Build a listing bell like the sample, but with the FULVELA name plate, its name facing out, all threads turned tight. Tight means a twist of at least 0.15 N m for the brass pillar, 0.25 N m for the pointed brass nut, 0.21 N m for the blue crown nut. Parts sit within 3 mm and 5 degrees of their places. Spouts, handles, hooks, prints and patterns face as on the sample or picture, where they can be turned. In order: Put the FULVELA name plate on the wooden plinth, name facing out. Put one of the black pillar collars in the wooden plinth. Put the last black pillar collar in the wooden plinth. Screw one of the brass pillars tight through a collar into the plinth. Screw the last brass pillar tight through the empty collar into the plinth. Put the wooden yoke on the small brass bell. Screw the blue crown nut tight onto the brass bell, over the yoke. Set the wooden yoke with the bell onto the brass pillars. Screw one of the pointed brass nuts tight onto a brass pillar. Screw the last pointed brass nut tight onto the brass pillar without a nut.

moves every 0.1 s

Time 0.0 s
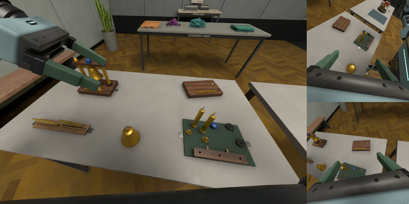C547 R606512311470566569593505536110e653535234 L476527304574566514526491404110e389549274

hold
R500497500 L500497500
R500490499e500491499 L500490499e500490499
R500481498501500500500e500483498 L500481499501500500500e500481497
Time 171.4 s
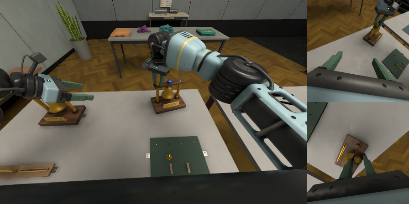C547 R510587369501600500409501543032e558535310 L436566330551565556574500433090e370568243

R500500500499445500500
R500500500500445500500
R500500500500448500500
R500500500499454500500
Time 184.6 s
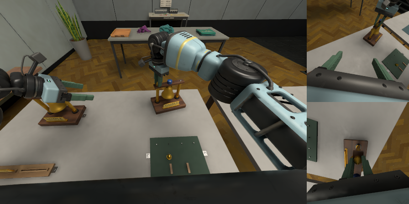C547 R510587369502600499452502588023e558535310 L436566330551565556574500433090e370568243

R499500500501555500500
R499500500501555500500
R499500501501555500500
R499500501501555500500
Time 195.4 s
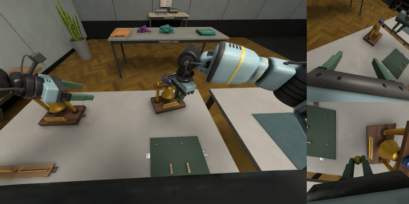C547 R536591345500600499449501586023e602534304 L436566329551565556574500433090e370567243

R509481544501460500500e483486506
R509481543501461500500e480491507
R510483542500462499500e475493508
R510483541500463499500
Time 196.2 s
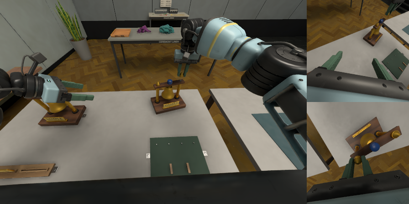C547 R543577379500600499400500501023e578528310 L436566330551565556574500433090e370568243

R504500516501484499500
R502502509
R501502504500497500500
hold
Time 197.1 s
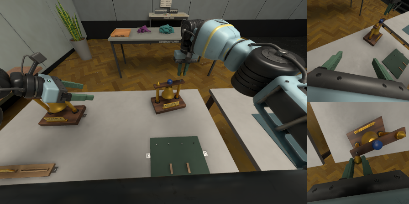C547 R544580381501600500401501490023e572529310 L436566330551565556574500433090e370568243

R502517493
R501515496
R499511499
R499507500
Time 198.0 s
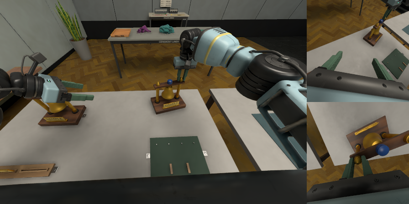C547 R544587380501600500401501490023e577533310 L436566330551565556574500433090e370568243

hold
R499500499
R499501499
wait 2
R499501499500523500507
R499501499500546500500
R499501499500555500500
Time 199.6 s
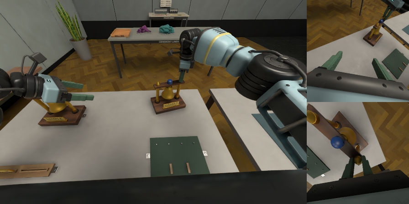C547 R544587380502600499532500595023e576533310 L436566330551565556574500433090e370568242

R499501499501555500500
R499501499501555500500
R499501499500556500500
R499501499500556500500
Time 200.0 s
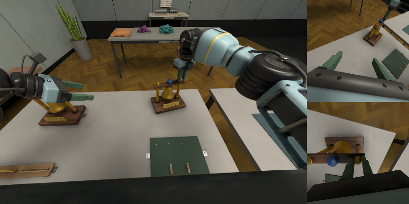C547 R544587380501600500591499541023e576533310 L436566330551565556574500433090e370568243

R499501499500556500500
R499501499500556500500
R499501499500556500500
R499501499500556500500e500497500
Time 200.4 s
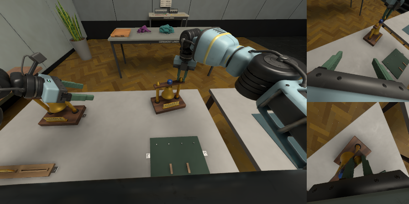C547 R544587380501600499592499460023e576532310 L436566330551565556574500433090e370568243

R499501499500556500500
R499501499500556500500
R499501499500556500500
R499501499500555500500
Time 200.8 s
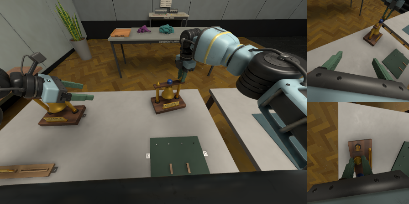C547 R544587380501600499532499405023e576531310 L436566329551565556574500433090e370568242

R499501499500555500500
R499501499500556500500
R499501499501554500500
R499501499500543500500
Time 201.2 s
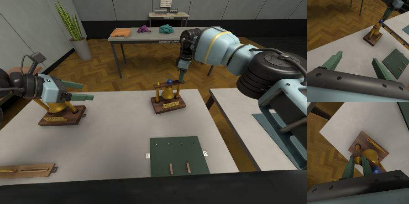C547 R544587380501600500453500412023e577531310 L436566329551565556574500433090e370567242

R499501499500525500510
R499501499500492499509
R501500500500462499500
R501500500500448500500
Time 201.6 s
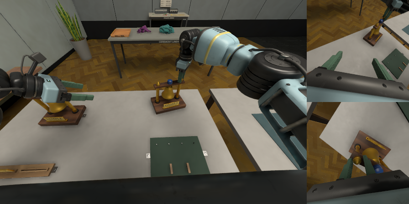C547 R544587380502600500459500409032e577531310 L436566330551565556574500433090e370568243

R501500500499445500500
R500500500499445500500
R499500500500445500500
R500500501500445500500
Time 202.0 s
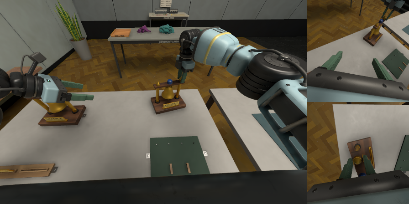C547 R544587379501600499539499408032e577532310 L436566330551565556574500433090e370567243

R500500501500445500500
R500500500500445500500
R500500500499445500500
R500500500499445500500
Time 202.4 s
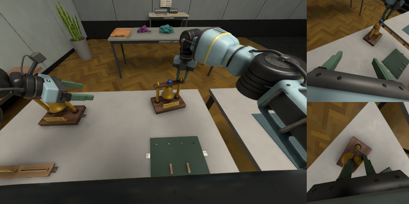C547 R544587380502600499594498467032e577532310 L436566330551565556574500433090e370567243

R500500500500445500500
R501500500500445500500
R500500500500445500500
R500501500499445500500
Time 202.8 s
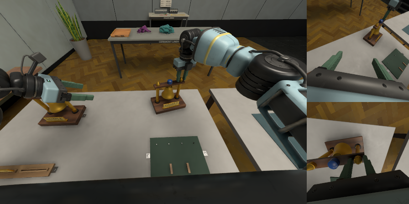C547 R544587380501600500593499538032e577533310 L436566330551565556574500433090e370567243

R500501500499445500500
R499500500500445500500
R500499500500445500500
R500500500500445500500
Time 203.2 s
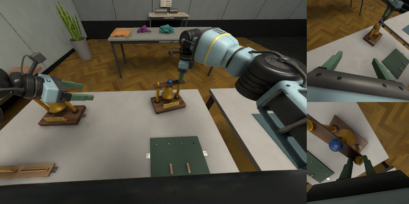C547 R544587380502600500525500597032e577533310 L436566330551565556574500433090e370567243

R500500500499445500500
R500500500499445500500
R500500500500445500500
R500500500500444500500
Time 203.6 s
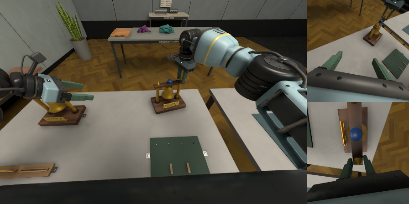C547 R544587380501600500445501584032e577533310 L436566330551565556574500433090e370567243

R500500500500445500500
R500500500499445500500
R500500500499445500500
R499500500500448500500
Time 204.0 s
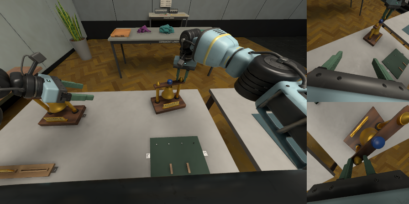C547 R544587380501600499401501516032e577533310 L436566330551565556574500433090e370567243

R500500500500454500500
R501500500500472500500
hold
R500500500500499500500
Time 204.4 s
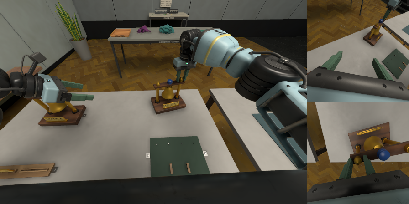C547 R544587380501600500404501472032e577534310 L436566330551565556574500433090e370567243

hold
R499500500500504500488
R500500500500523500500
R500500500500544500500e499496500
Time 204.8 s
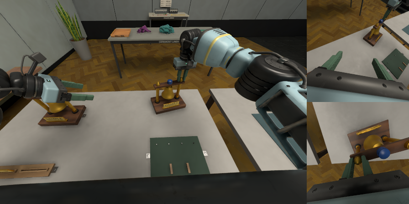C547 R544587380501600500401501486023e577534310 L436566330551565556574500433090e370567243

R499500500500553500500
R499500500500555500500
R499500500501555500500
R500500500501555500500
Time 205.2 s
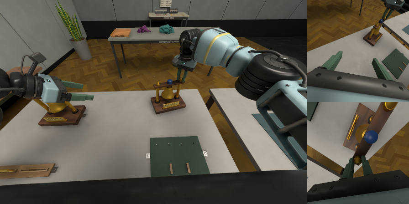C547 R544587380501600500422501563023e577533310 L436566329551565556574500433090e370567243

R500500500500555500500
R500500500500556500500
R500500499501556500500
R500500499501555500500
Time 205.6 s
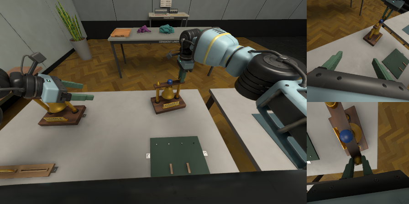C547 R544587380501600499484501599023e577532310 L436566329551565556574500433090e370567243

R500500499501555500500
R500500499501555500500
R500500499500555500500
R500500499500555500500
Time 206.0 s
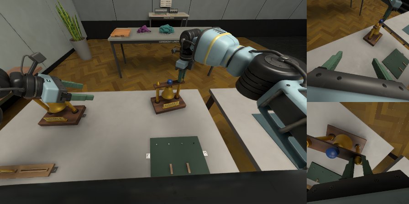C547 R544587380501600500569499572023e577532310 L436566329551565556574500433090e370567242

R500500499500555500500
R500500499500555500500
R499500499500555500500
R499500498500555500500
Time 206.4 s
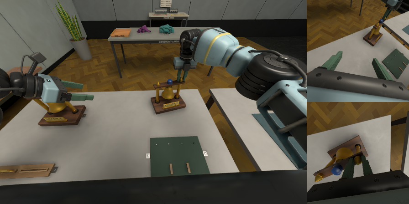C547 R544587380501600500600499508023e576532310 L436566329551565556574500433090e370567242

R499500498500555500500
R499500498500555500500
R499500499500555500500
R499500499500555500500
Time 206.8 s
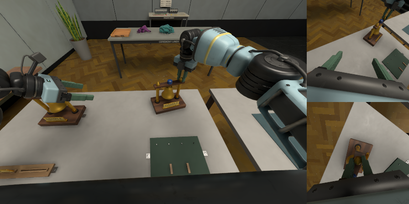C547 R544587380501600499565499424023e577532310 L436566329551565556574500433090e370567242

R499500499500556500500
R499500499500555500500e501495498
R499500499501555500500
R499500499501555500500
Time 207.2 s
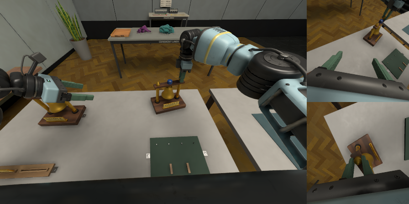C547 R544587380501600500488500401023e577531310 L436566330551565556574500433090e370567243

R499500499500552500500
R499500499500541500510
R499500499500504500509
R499500499500466500500
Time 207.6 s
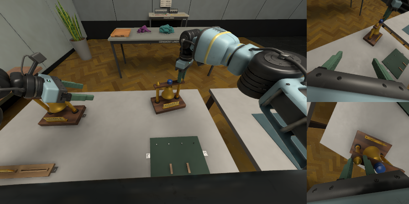C547 R544587380501600499443500418032e577531310 L436566330551565556574500433090e370568243

R500500500500449500500
R500500501500445500500
R500500500500445500500
R500500500499445500500
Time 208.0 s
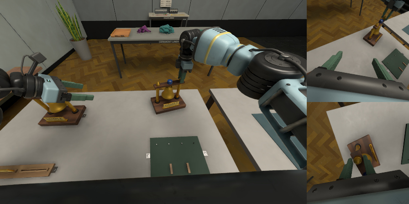C547 R544587380501600500519500402032e577531310 L436566330551565556574500433090e370568243

R501500500499445500500
R500500500500445500500
R500500500500445500500
R500500500500445500500
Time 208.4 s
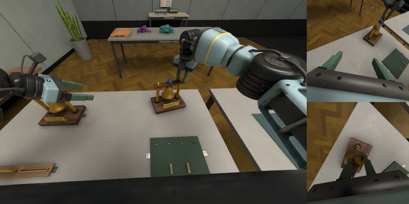C547 R544587380501600499586498448032e577532310 L436566330551565556574500433090e370568243

R500500501500445500500
R500500501500445500500
R500500500500445500500
R500500500500445500500
